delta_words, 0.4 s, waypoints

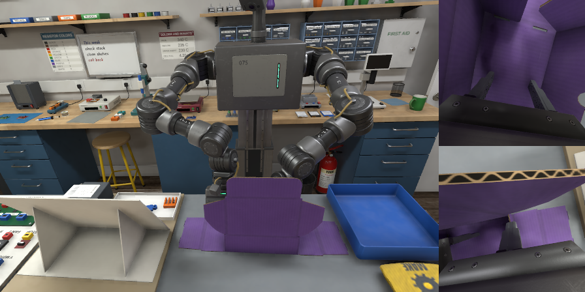R -13 590 575, -3 91 -41, -100 0 8, 0. L 113 656 610, -31 95 2, 8 0 100, 74. Base. Camera 673, -2 47 88, 100 5 0

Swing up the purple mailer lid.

R left 1 down 9 tipaway 1 L right 15 up 47 away 6 tipnear 2 tipright 3 open 1 B500500500
